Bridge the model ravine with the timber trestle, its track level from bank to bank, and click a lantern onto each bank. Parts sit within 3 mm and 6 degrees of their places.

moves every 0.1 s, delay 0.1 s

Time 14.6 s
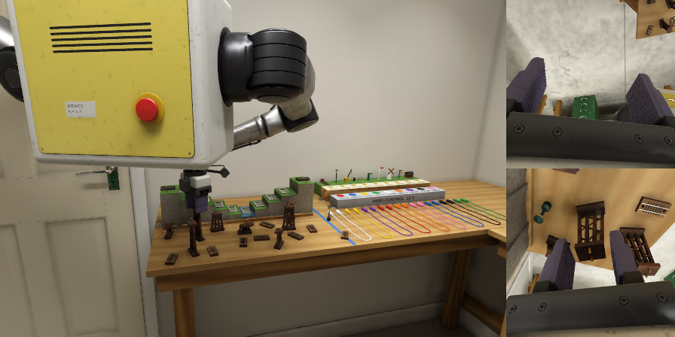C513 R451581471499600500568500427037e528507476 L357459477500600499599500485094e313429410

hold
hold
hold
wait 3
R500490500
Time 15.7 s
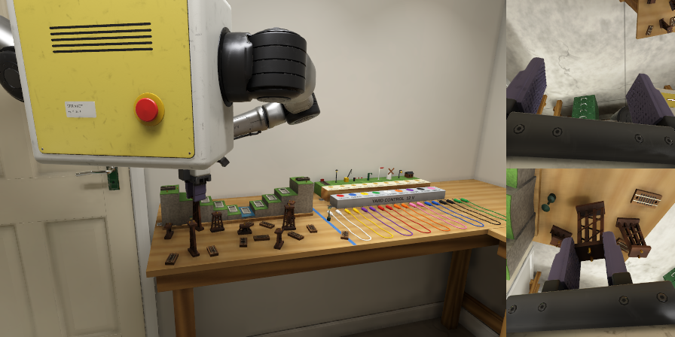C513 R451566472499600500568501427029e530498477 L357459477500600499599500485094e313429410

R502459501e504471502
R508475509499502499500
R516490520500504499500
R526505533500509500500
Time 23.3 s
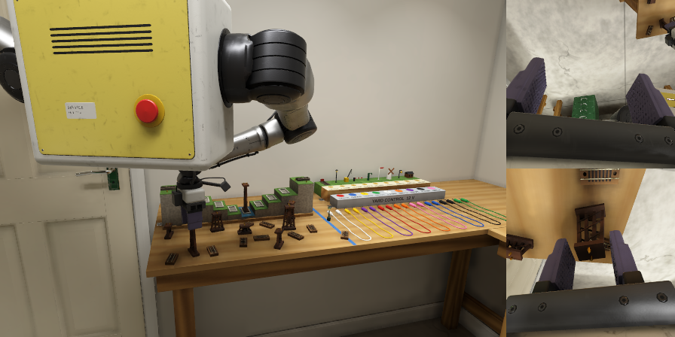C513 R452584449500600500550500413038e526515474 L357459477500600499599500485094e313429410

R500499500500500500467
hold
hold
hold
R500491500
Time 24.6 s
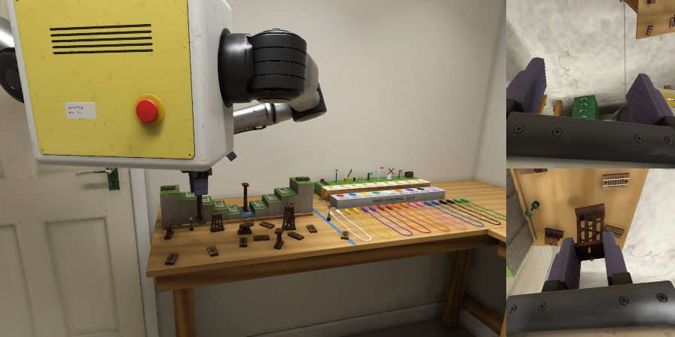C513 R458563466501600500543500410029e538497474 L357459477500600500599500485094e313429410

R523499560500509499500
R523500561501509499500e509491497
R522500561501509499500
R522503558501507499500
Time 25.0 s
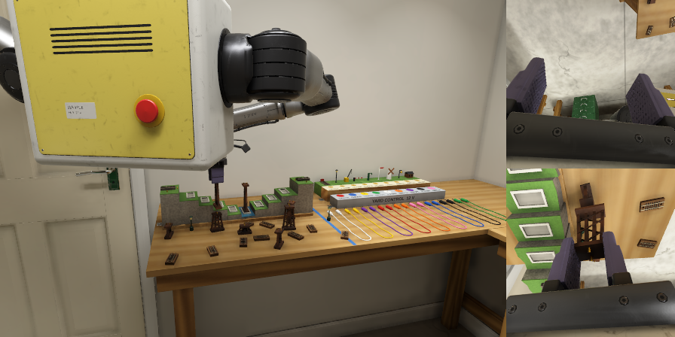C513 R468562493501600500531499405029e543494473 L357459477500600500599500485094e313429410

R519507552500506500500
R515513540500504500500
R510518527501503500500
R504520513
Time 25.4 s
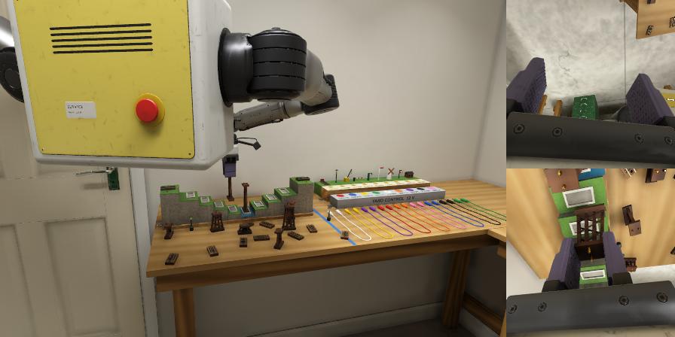C513 R475566513502600499524499403029e542497473 L357459478500600500599500485094e313429410

R501517503
R499512500
R500507500
R499504499
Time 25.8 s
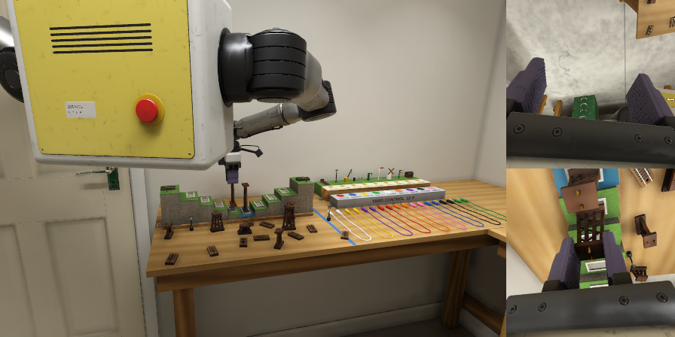C513 R476572515502600500523500403029e540500473 L357459477500600499599500485094e313429410

R500501499
hold
hold
R500502500
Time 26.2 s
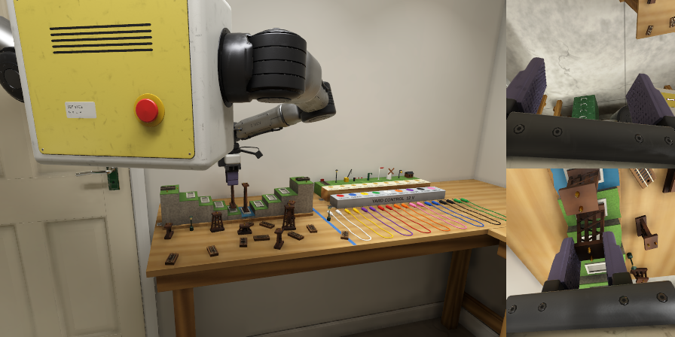C513 R476573515502600500523500403029e540500473 L357459477500600499599500485094e313429410

R500504500
R500505500
R500505500
R500505500
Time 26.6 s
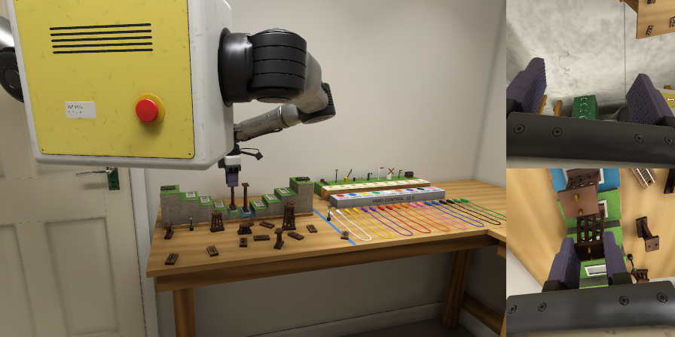C513 R476574515502600500523500403029e540501473 L357459477500600499599500485094e313429410

R500504500
R500504500
hold
hold
R500505500
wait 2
R500504499
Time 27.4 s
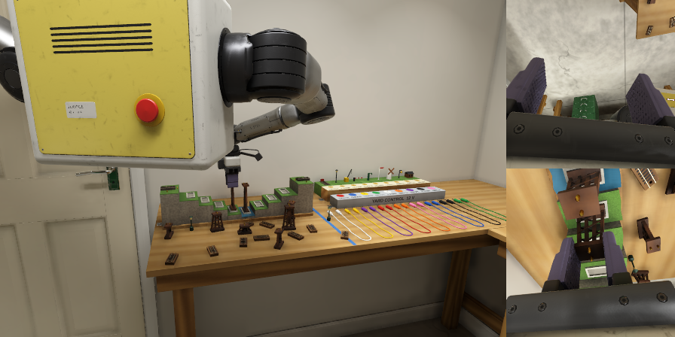C513 R476575515502600500523500403029e540501473 L357459478500600500599500485094e313429410

hold
hold
R500501500
R500498500
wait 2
R500501499
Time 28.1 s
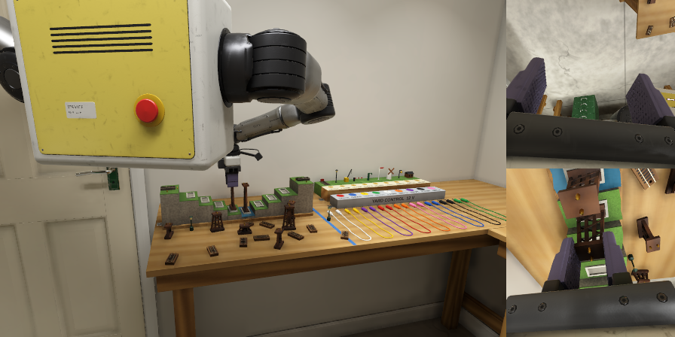C513 R476575515502600500523500403029e540501473 L357459477500600500599500485094e313429410

R500503499
R500503500
R500502500
R500502500500500499500
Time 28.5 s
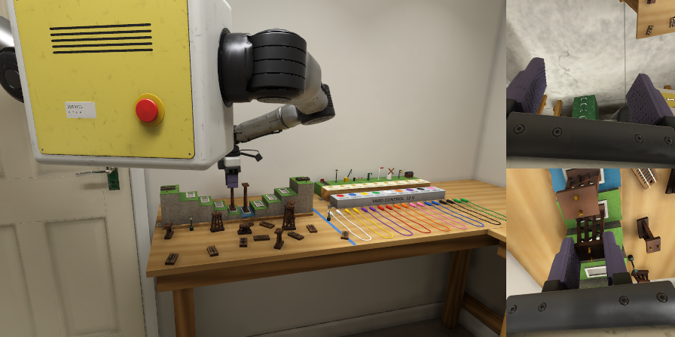C513 R476575515501600500523500403029e540502473 L357459477500600499599500485094e313429410

R501502500
hold
hold
hold
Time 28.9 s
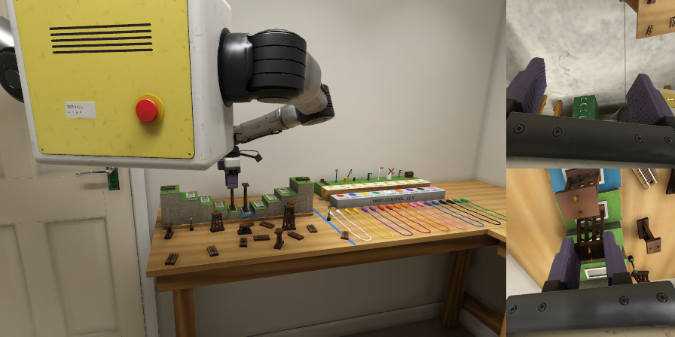C513 R476576515501600500523500403029e540502473 L357459477500600499599500485094e313429410

R501500500500500499510
R501500500500500499509
hold
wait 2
R499500500
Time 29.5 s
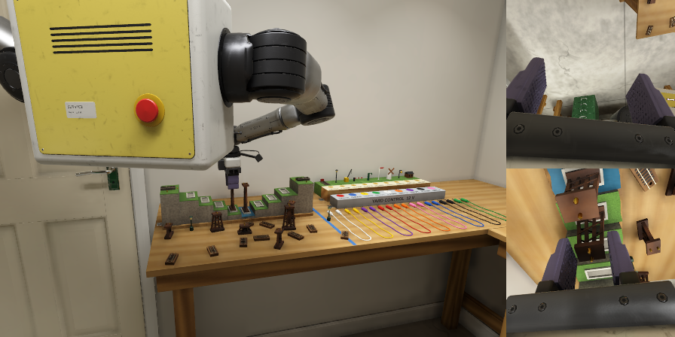C513 R476576515502600500523499403038e540502473 L357459477500600499599500485094e313429410

hold
hold
hold
hold
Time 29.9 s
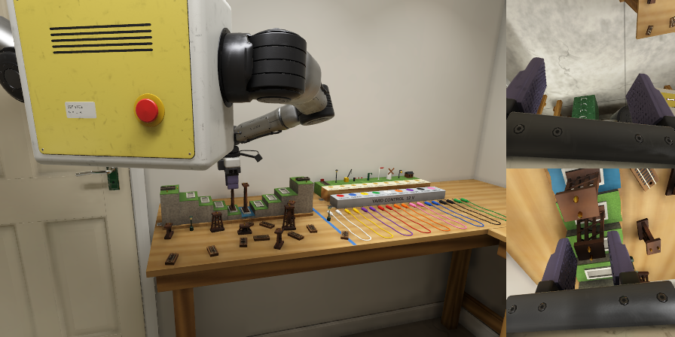C513 R476576515502600500523499403038e539502473 L357459477500600499599500485094e313429410

hold
hold
hold
R500491500
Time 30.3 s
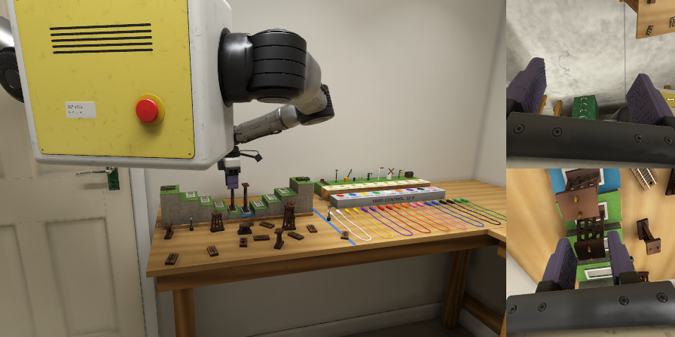C513 R476576515502600500523499403038e539502473 L357459477500600499599500485094e313429410

R502482499500499500505
R511480494500494501500
R522485488500486501500
R533494481500476500500
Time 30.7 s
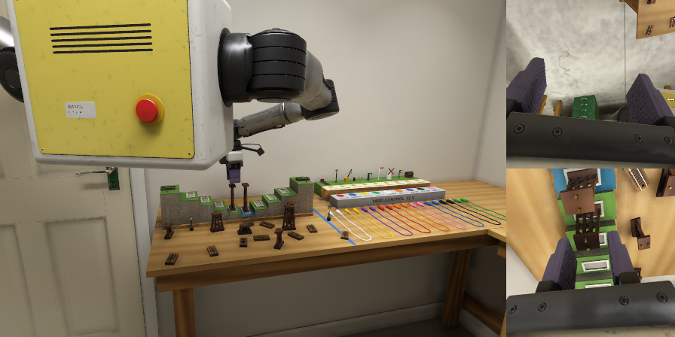C513 R480569512501600500533500405038e546497471 L357459477500600500599500485094e313429410

R539502478499469500500
R540507476499465500500e535493479
R538507478499464500500
R536507480499463500500
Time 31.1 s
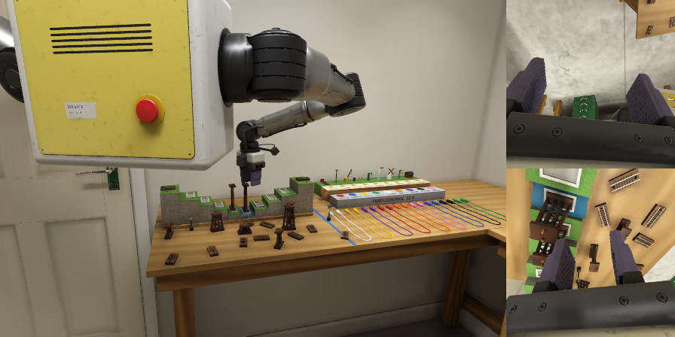C513 R497571503501600501574499432043e561494462 L357459477500600500599500485094e313429410

R535508480499463501500
R536508479499464501500
R537508478500465500500
R536508478500468500500
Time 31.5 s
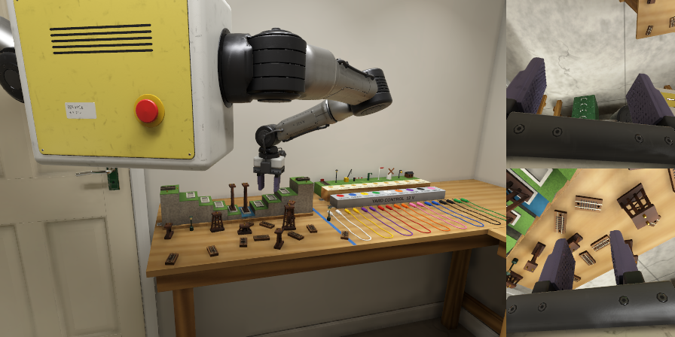C513 R513574494500600500598500480043e573493451 L357459477500600500599500485094e313429410

R534507480499472500500e522493475
R526505486499481500500
R518503490500489500500
R510503494500494500500
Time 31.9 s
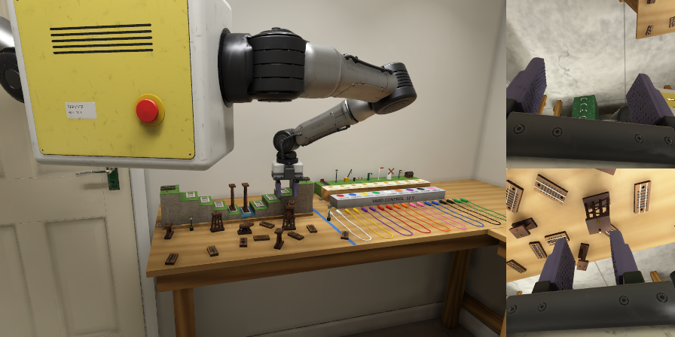C513 R524576487500600500600500510043e581491443 L357459477500600500599500485094e313429410

R506502496500497500500
R503501499
hold
hold
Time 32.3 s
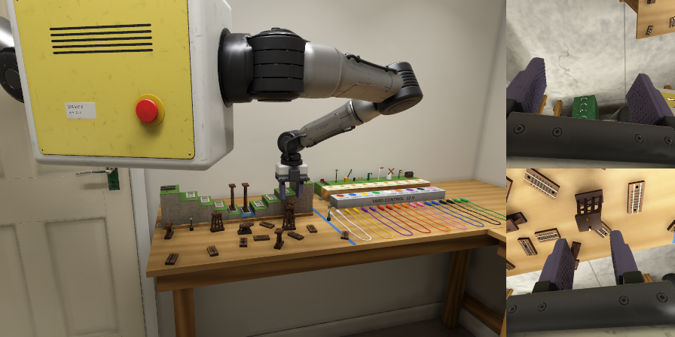C513 R526577486500600500599500512043e582491441 L357459477500600499599500485094e313429410

hold
R499505503
R499512507
R499518508
R499520506
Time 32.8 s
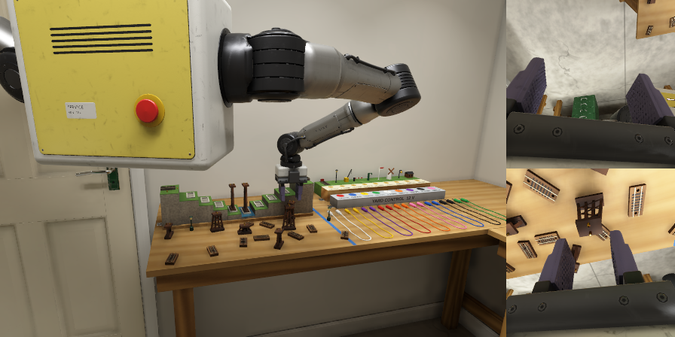C513 R526579488500600500599500512043e581493442 L357459477500600499599500485094e313429410

R500517503
R500511501
R500506500
hold
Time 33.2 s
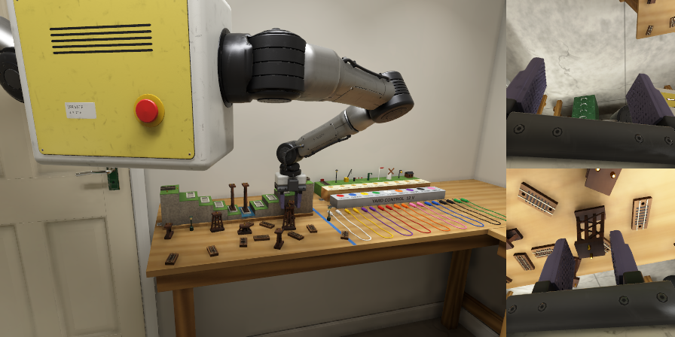C513 R526586489500600500599500512043e579497445 L357459477500600499599500485094e313429410

hold
R500499500500500500460
R500500500500500500460
R500500500500500500460
hold
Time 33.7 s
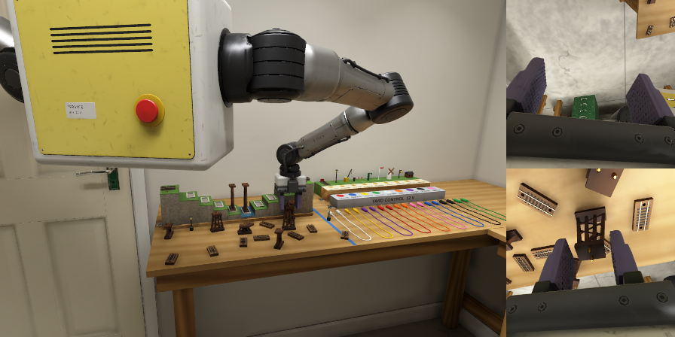C513 R526587489500600500599500512043e579497445 L357459477500600499599500485094e313429410

hold
R500500501500500500464
hold
R500500500
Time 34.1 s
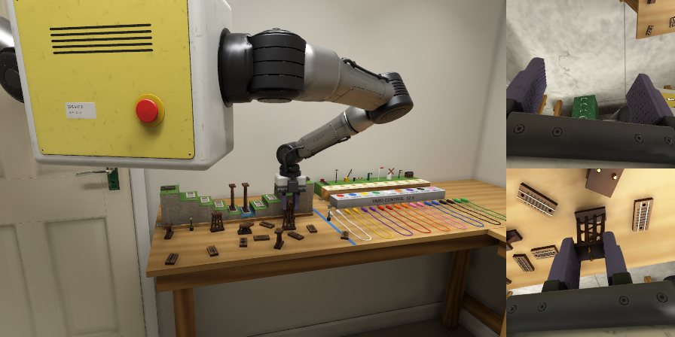C513 R525587490500600500599500512029e578497445 L357459477500600499599500485094e313429410

hold
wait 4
R500489500
R499478501
R494473506500503500500
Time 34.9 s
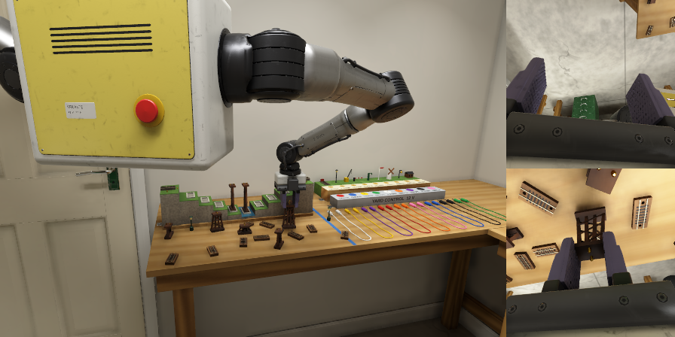C513 R525582490500600500599500512029e579495444 L357459477500600499599500485094e313429410

R487474510500508500500
R478477517500520500500e488489517
R473482521500531500500
R472486522499537500500
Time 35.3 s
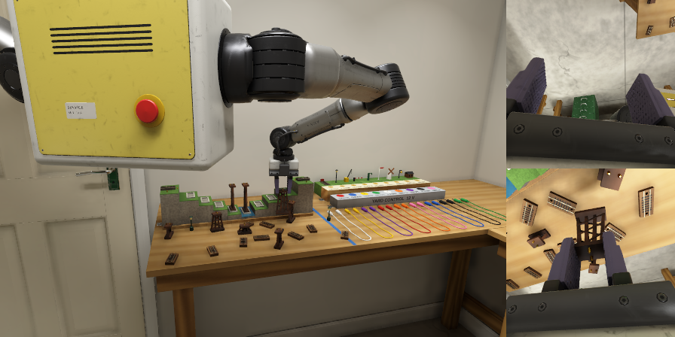C513 R517572496500600500599500485029e575491450 L357459478500600500599500485094e313429410

R474489520500538500500
R478490521500538500500
R479491522500538500500
R481492525500538500500
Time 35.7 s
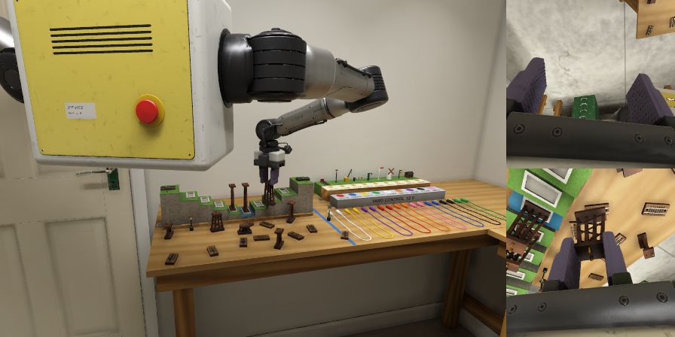C513 R507568505500600499575500434029e567492458 L357459477500600499599500485094e313429410

R483495527500538500500e478500518
R488500531501536500500
R491505532501531500500
R495512522500520501500
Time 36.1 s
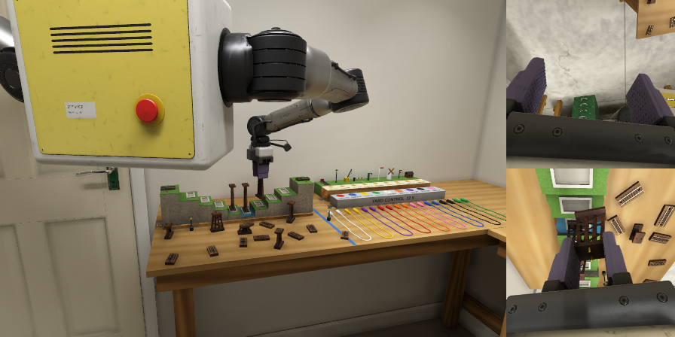C513 R501568518500600500532500405029e557494465 L357459477500600499599500485094e313429410

R497515511501510500500
R500513503
R500508501500501500500
R500504500
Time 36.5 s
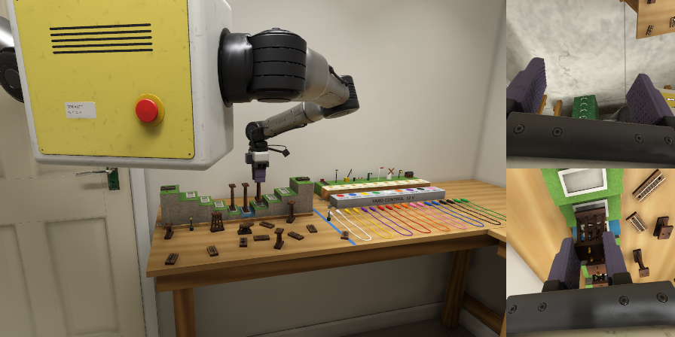C513 R500572521500600500523500403029e554496466 L357459477500600499599500485094e313429410

hold
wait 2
R500501500
R500503500
R500505500
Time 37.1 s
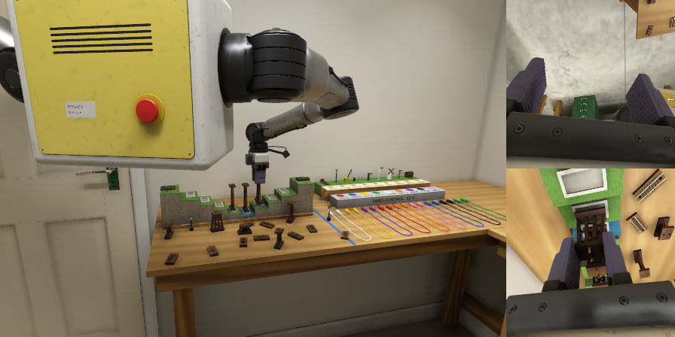C513 R500573521499600500523500403029e554498467 L357459477500600500599500485094e313429410

R500506500
R500505500
R500504500
R501503500
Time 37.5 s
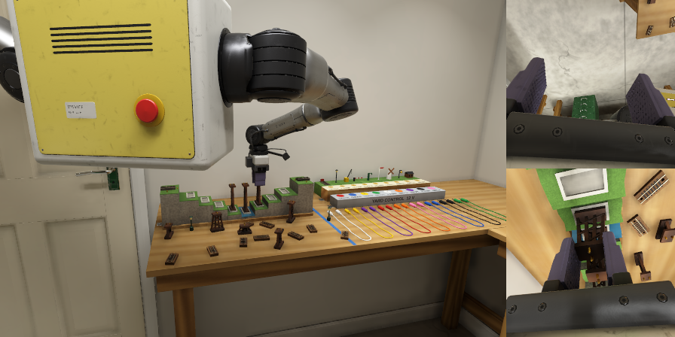C513 R500576521499600500523500403029e553499467 L357459477500600499599500485094e313429410

hold
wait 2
R500501500500500500510
R500501500500500500509
hold
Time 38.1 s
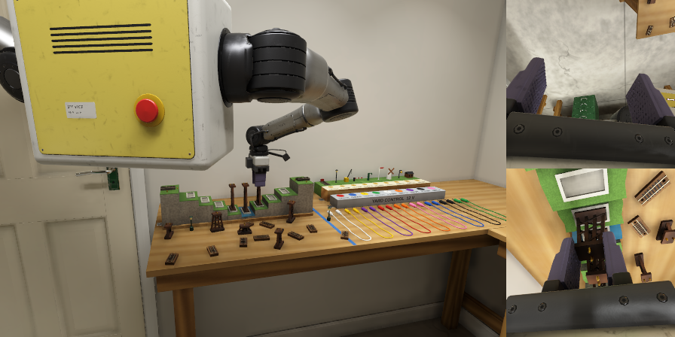C513 R500576521499600500523500403029e554499466 L357459477500600499599500485094e313429410

hold
hold
hold
hold
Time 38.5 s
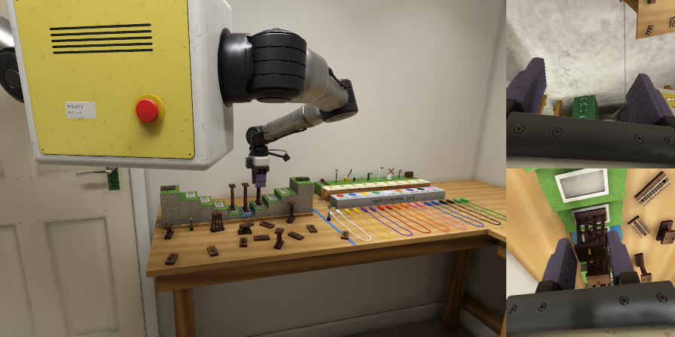C513 R500576521499600500523500403038e554499467 L357459477500600499599500485094e313429410

hold
hold
hold
hold
R500498500
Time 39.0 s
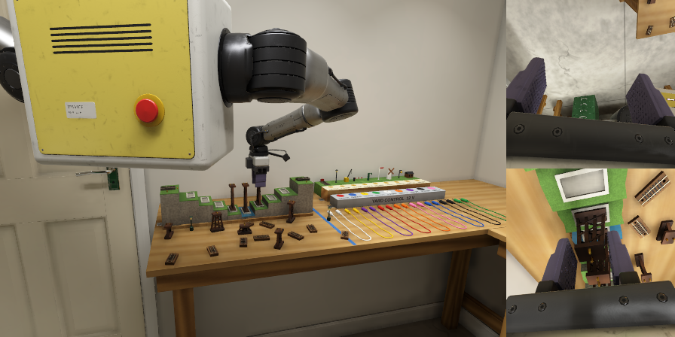C513 R500576521499600500523500403038e554499466 L357459477500600499599500485094e313429410

R500491500
R500483499
R503479498
R507482496500498500497
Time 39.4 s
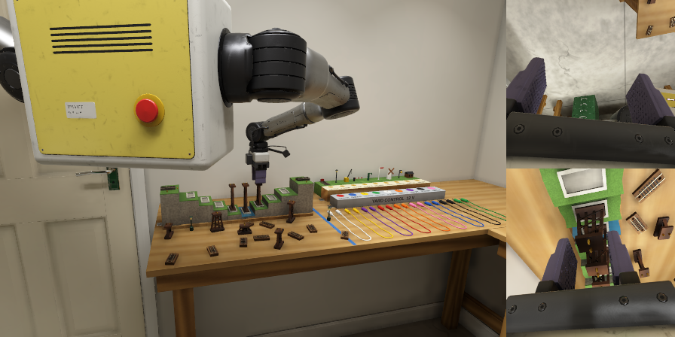C513 R501570520499600500523500403038e555496466 L357459477500600500599500485094e313429410

R518492490500491500500
R526502484500482500500
R531509481500473499500
R530511481500468499500
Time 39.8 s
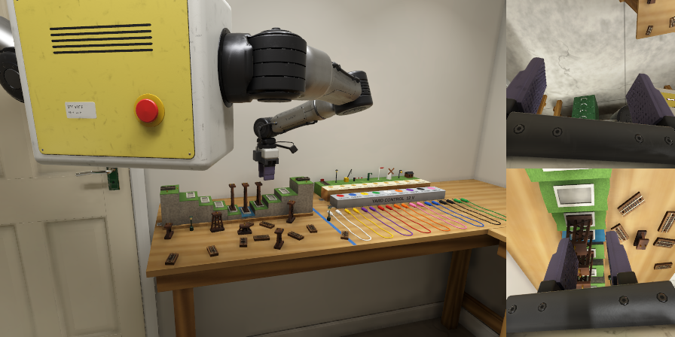C513 R510570515500600500546500411035e564494460 L357459477500600500599500485094e313429410

R529510482500466500500
R528510483499466500500e519498482
R528511483499468500500e518497482
R526511485500473500500
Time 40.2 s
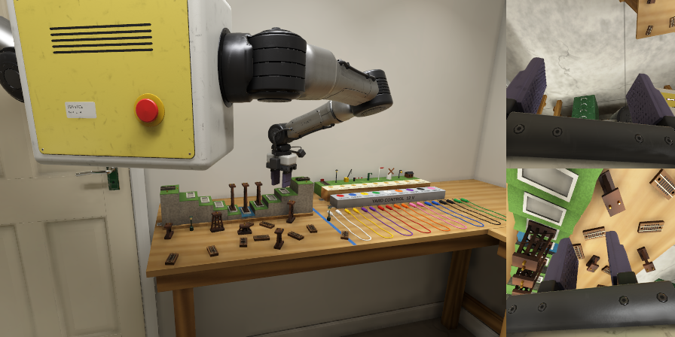C513 R523574507500600500583500444035e573494452 L357459477500600500599500485094e313429410

R519512488500482500500
R510512494500490500500
R503509498
R501506499
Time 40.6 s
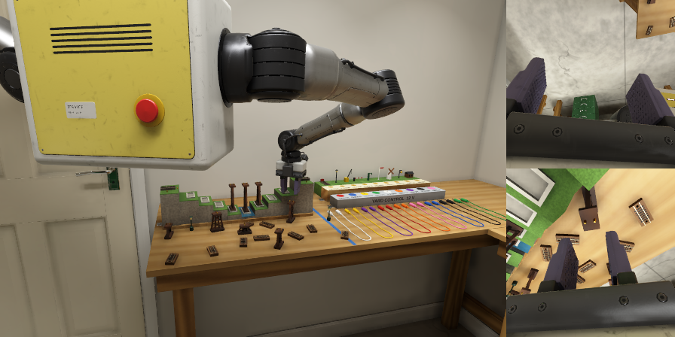C513 R528579504500600500592500460035e576495449 L357459477500600500599500485094e313429410

R500503500
hold
hold
hold
R500506500
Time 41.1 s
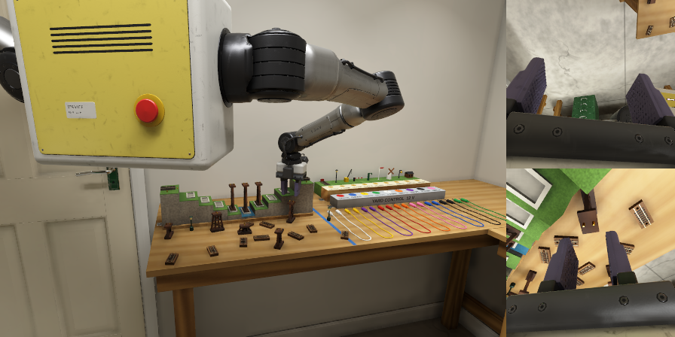C513 R528580504500600500591500460035e575496449 L357459477500600499599500485094e313429410

R500513500
R500518500
R500519500
R500516500
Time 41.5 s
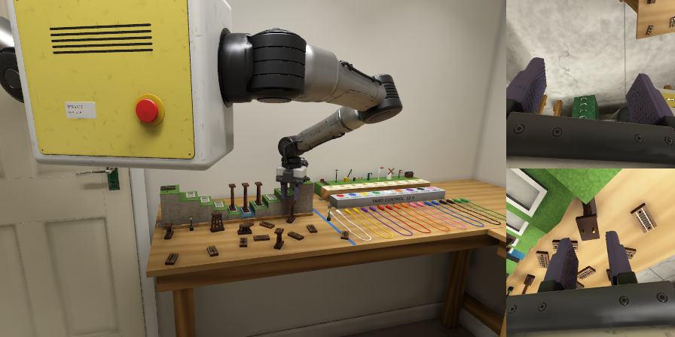C513 R528585504500600500591500460035e574500450 L357459477500600499599500485094e313429410

R499511500
R500506500
hold
hold
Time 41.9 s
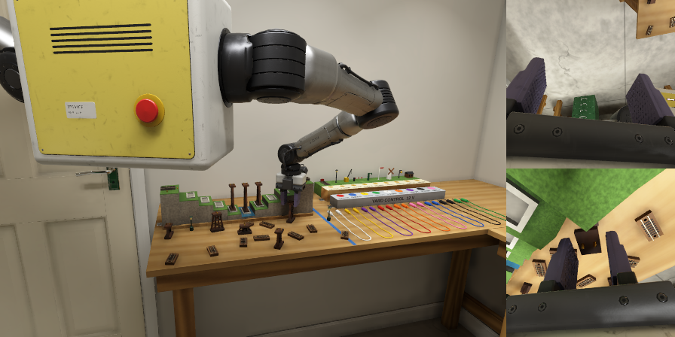C513 R528589504500600500591500460035e573501450 L357459477500600499599500485094e313429410

R500499500500500500465
hold
hold
hold
hold
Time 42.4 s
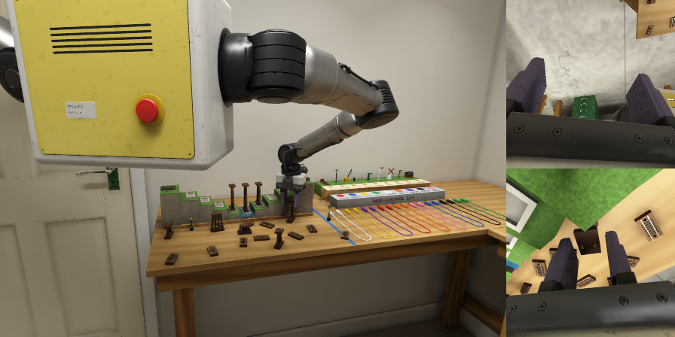C513 R528589504500600500591500460025e573501450 L357459477500600499599500485094e313429410

hold
hold
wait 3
R500490500
R500478500
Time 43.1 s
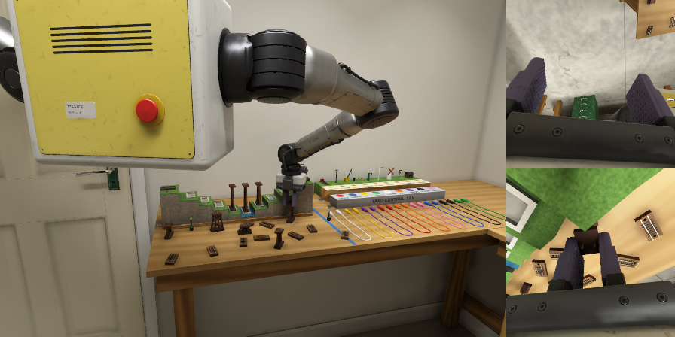C513 R528589504500600500591500460021e574501450 L357459477500600499599500485094e313429410

R501461501
R500450500e509472495
R499450500
R497459500
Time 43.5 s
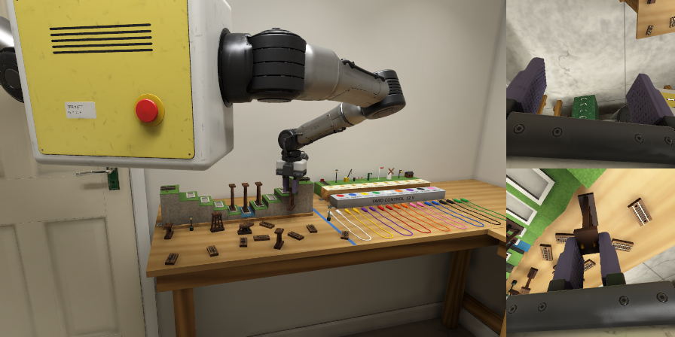C513 R528571504500600500591500460021e577490447 L357459477500600500599500485094e313429410

R485474498500499500500
R471488496500497500500
R453501493499492500500
R441507491499486500500
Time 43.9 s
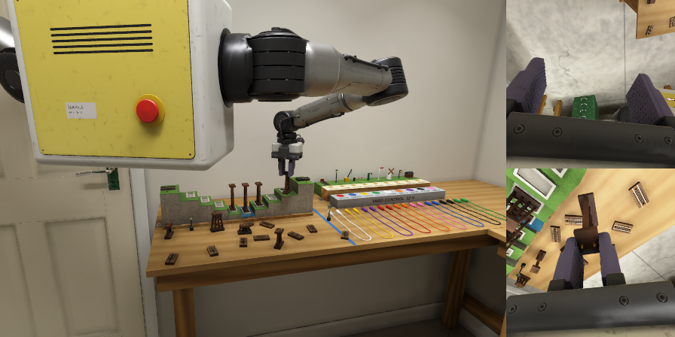C513 R520562503500600500593500463021e574488451 L357459477500600499599500485094e313429410

R434510491500482500500e464506534
R433511491500479500500e460506534
R433510491500478500500e455509533
R435510493499478500500e451510531
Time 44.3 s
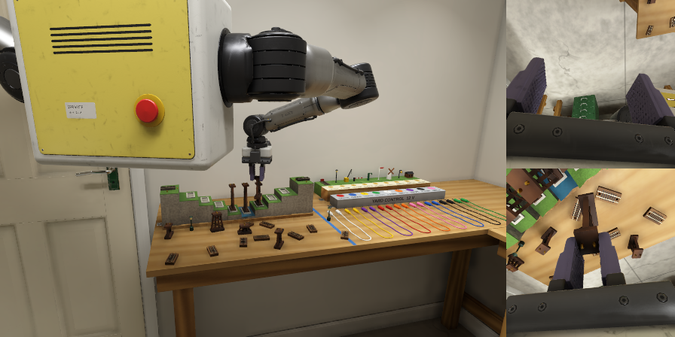C513 R492566498501600499599499490021e557491466 L357459477500600499599500485094e313429410

R441508500499481501500
R451507509500485501500
R468504520500489500500
R482502528500492500500
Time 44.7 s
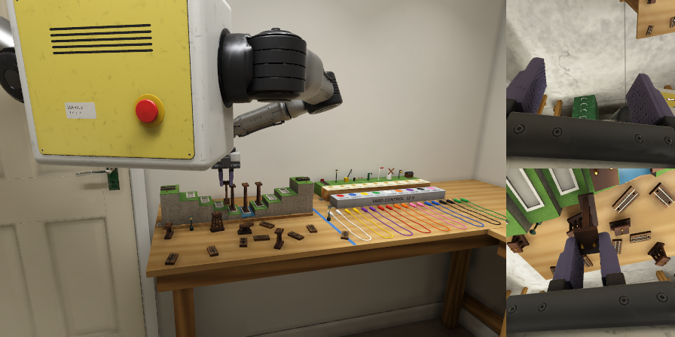C513 R468570500501600499599500516021e538495475 L357459477500600499599500485094e313429410

R491503526500495500500
R496506517501497500500
R499507508
R500506503
